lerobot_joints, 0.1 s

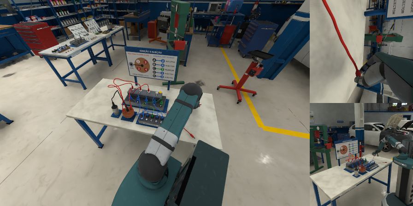R joints 91 60 86 -23 -59, 23 -720 870, -52 -49 -70, 67 -75 2, 3, tips 15 35 125, 16 61 126, 7 45 63. Torso joints 673. Base. Head -57 46. Camera -17 104 1627, 38 -59 -71, -84 -54 0
{"j1.pos": 91.2, "j2.pos": 59.5, "j3.pos": 86.3, "j4.pos": -22.9, "j5.pos": -58.6, "grip.pos": 3, "thumb_x.pos": 14.9, "thumb_y.pos": 35.1, "thumb_z.pos": 124.5, "index_x.pos": 15.5, "index_y.pos": 60.8, "index_z.pos": 125.7, "middle_x.pos": 6.6, "middle_y.pos": 44.9, "middle_z.pos": 62.5, "t1.pos": 673.3, "forward.pos": 0.0, "left.pos": 0.0, "turn_left.pos": 0.0, "pan.pos": -57.3, "tilt.pos": 45.6}

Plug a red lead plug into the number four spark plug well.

{"j1.pos": 89.7, "j2.pos": 58.4, "j3.pos": 84.4, "j4.pos": -19.7, "j5.pos": -47.3, "grip.pos": 0, "thumb_x.pos": 15.9, "thumb_y.pos": 47.1, "thumb_z.pos": 120.5, "index_x.pos": 16.6, "index_y.pos": 49.9, "index_z.pos": 121.7, "middle_x.pos": 6.6, "middle_y.pos": 44.9, "middle_z.pos": 62.4, "t1.pos": 673.3, "forward.pos": 0.0, "left.pos": 0.0, "turn_left.pos": 0.0, "pan.pos": -57.3, "tilt.pos": 45.6}
